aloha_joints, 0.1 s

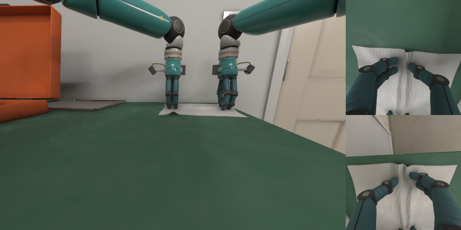R joints 114 36 -74 57 93 -93 -142, 626 -76 917, 0 -1 -100, -99 -14 1, 29, tips 0 -19 145, 12 20 147, -12 33 146. L joints 122 45 -92 70 -73 84 57, 600 103 918, -1 1 -100, 99 14 -1, 19, tips 0 18 145, 12 -18 147, -12 -19 147. Torso joints 404. Base. Head 12 14. Camera 189 19 982, 95 19 -25, 20 -98 0
[2.125, 0.790, -1.599, 1.230, -1.275, 1.459, 0.995, 0.15, 0.000, 0.018, 0.145, 0.012, -0.018, 0.147, -0.012, -0.019, 0.147, 1.995, 0.630, -1.300, 1.002, 1.628, -1.632, -2.475, 0.23, 0.000, -0.019, 0.145, 0.012, 0.020, 0.147, -0.012, 0.033, 0.146, 0.404, 0.000, 0.000, 0.000, 0.202, 0.248]

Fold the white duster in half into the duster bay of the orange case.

[2.123, 0.789, -1.600, 1.228, -1.276, 1.457, 0.994, 0.00, 0.000, -0.007, 0.133, 0.012, 0.003, 0.139, -0.012, 0.002, 0.139, 1.993, 0.630, -1.302, 1.004, 1.624, -1.627, -2.474, 0.07, 0.000, -0.005, 0.140, 0.012, 0.009, 0.143, -0.012, 0.021, 0.144, 0.404, 0.000, 0.000, 0.000, 0.202, 0.248]
